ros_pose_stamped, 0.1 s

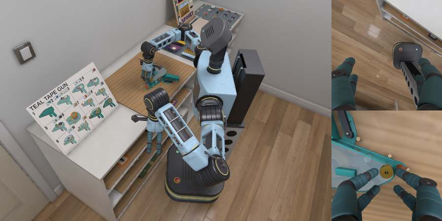R 387 -275 69, 0 0 -100, 33 94 0, 29, tips 19 -22 131, 19 23 131, -19 21 130, -19 -21 131. L 302 330 274, 0 0 -100, 0 -100 0, 112, tips 19 66 131, 19 -66 131, -19 -66 131, -19 66 131. Base. Camera 278 882 1064, -1 -66 -75, -100 -5 6
right_pose: {position: {x: 0.3869, y: -0.2747, z: 0.0689}, orientation: {x: -0.168, y: -0.986, z: -0.001, w: 0.002}}
right_gripper: {position: 0.0293}
right_thumb: {thumb_x: 0.0189, thumb_y: -0.0224, thumb_z: 0.1311}
right_index: {index_x: 0.0186, index_y: 0.0231, index_z: 0.1313}
right_middle: {middle_x: -0.0186, middle_y: 0.0210, middle_z: 0.1304}
right_ring: {ring_x: -0.0186, ring_y: -0.0212, ring_z: 0.1307}
left_pose: {position: {x: 0.3022, y: 0.3299, z: 0.2742}, orientation: {x: 1.000, y: 0.000, z: -0.001, w: 0.000}}
left_gripper: {position: 0.1117}
left_thumb: {thumb_x: 0.0186, thumb_y: 0.0661, thumb_z: 0.1310}
left_index: {index_x: 0.0186, index_y: -0.0661, index_z: 0.1311}
left_middle: {middle_x: -0.0186, middle_y: -0.0661, middle_z: 0.1311}
left_ring: {ring_x: -0.0186, ring_y: 0.0661, ring_z: 0.1310}
base: {forward: 0.0000, left: 0.0000, turn_left: 0.000}

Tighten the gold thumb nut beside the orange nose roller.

right_pose: {position: {x: 0.3882, y: -0.2711, z: 0.0720}, orientation: {x: -0.064, y: -0.998, z: 0.000, w: 0.003}}
right_thumb: {thumb_x: 0.0189, thumb_y: -0.0222, thumb_z: 0.1311}
right_index: {index_x: 0.0186, index_y: 0.0231, index_z: 0.1311}
right_middle: {middle_x: -0.0186, middle_y: 0.0217, middle_z: 0.1305}
right_ring: {ring_x: -0.0186, ring_y: -0.0217, ring_z: 0.1307}
left_pose: {position: {x: 0.3022, y: 0.3298, z: 0.2743}, orientation: {x: 1.000, y: 0.000, z: 0.000, w: 0.000}}
base: {forward: 0.0000, left: 0.0001, turn_left: 0.000}
